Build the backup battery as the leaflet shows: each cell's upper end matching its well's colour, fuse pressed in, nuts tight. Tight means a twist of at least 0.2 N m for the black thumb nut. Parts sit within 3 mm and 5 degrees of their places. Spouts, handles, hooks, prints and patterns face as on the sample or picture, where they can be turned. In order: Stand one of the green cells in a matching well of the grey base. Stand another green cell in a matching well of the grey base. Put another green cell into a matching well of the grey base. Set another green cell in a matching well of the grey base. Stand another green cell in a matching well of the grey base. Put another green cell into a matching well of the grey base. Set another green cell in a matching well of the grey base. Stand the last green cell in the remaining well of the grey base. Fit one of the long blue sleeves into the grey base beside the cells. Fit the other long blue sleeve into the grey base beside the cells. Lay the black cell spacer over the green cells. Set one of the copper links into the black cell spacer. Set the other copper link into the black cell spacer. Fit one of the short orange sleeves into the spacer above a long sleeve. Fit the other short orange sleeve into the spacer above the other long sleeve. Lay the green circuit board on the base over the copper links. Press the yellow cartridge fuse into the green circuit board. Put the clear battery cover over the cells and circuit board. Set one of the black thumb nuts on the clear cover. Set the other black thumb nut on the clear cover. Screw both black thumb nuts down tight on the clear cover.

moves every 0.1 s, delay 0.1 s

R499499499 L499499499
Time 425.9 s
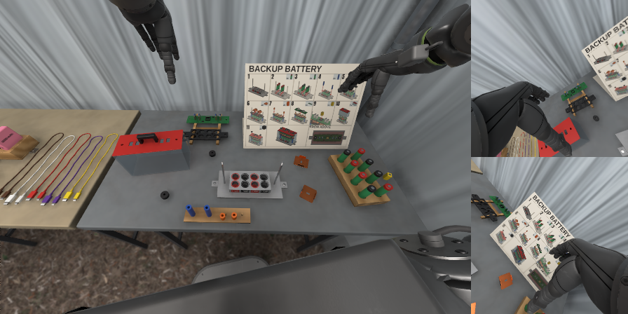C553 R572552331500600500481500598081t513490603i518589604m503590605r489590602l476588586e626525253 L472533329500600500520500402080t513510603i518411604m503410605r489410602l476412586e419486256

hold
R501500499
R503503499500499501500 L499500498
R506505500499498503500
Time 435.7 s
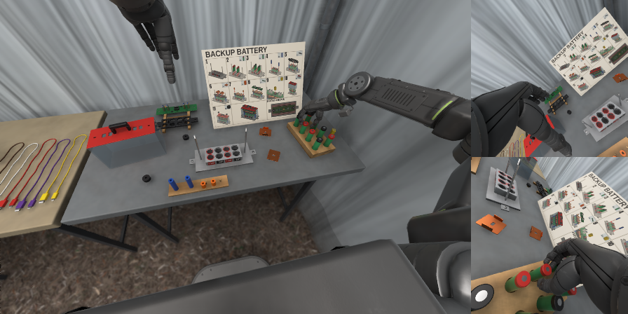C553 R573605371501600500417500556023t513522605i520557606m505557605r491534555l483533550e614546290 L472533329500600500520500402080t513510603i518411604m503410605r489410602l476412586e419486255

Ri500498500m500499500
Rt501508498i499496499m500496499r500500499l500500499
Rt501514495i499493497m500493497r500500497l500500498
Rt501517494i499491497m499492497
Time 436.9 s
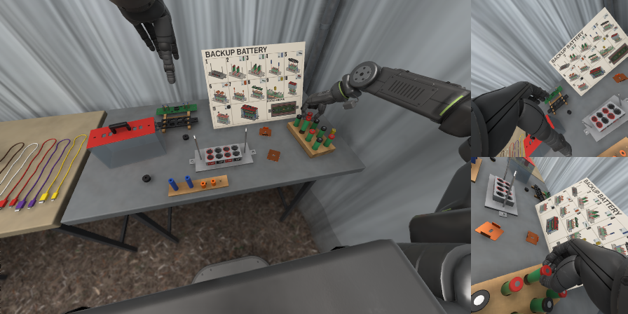C553 R572596371501600500417500556014t512527604i520553605m504553605r492534550l482533545e614544289 L472533329500600500520500402080t513510603i518411604m503410605r489410602l476412586e419486255

R458459491500504500500r500501498l500501499e494480505
R447468492500505500500
R439481494500504500500
R435491494500504501500
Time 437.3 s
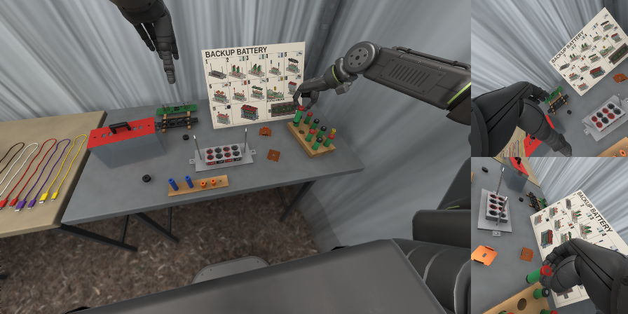C553 R558584368501600501420500560014t512527604i520553605m504553605r492535548l482534544e613538290 L472533329500600500520500402080t513510603i518411604m503410605r489410602l476412586e419486255

R433497492500504501500
R433498488500504501500e475486522
R433499484500505500500e473483521
R434499481500505500500e471481520
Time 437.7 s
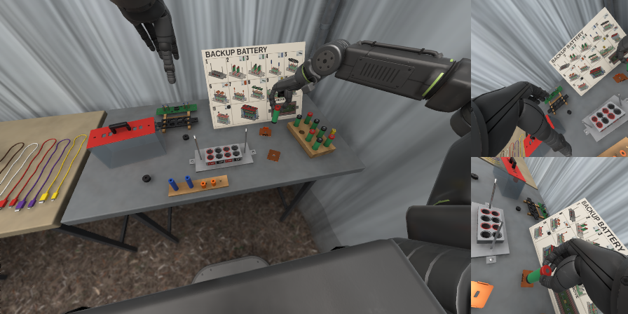C553 R536583366501600500423500563014t512527604i520553605m504553605r492535548l482534544e606534296 L472533329500600500520500402080t513510603i518411604m503410605r489410602l476412586e419486255

R435499477500504500500e469483520
R437499473500504501500e467483519
R439499470500504501500
R441499466500504501500
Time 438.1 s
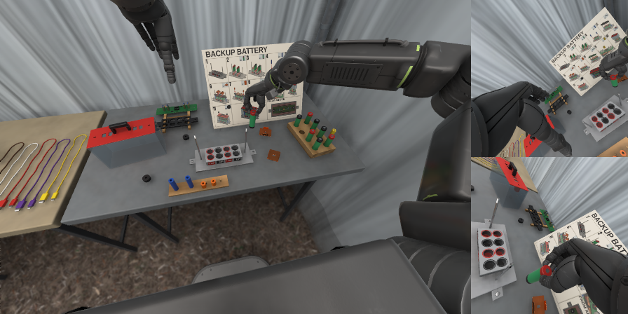C553 R515583359501600500426501567014t512527604i520553605m504553605r492535548l482534544e596528303 L472532329500600500520500402080t513510603i518411604m503410605r489410602l476412586e419486255

R443499463500505501500
R445502460500505500500e461485514
R446507460500505500500e458487514
R451517463500504500500
